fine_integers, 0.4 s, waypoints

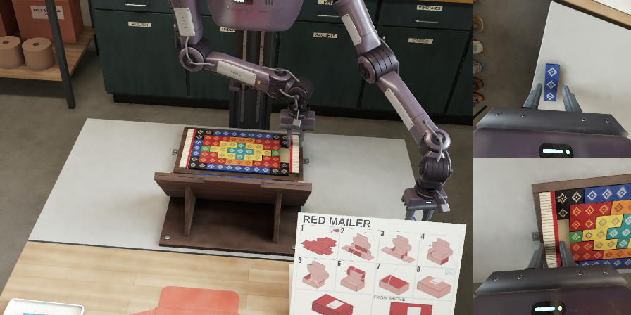R 195 164 66, 0 0 -100, 0 -100 0, 29. L 484 527 28, 0 0 -100, 19 -98 0, 41. Base. Camera 1619 49 1204, -76 -4 -65, -8 100 2
19543,16428,6625,-31414,67,-60,2904,48391,52699,2798,-31240,-3004,12,4095,0,0,0

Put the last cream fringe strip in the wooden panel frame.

19561,16433,2355,-31373,83,-64,2397,48612,52941,841,-31261,-3117,-44,4096,18,-4,1
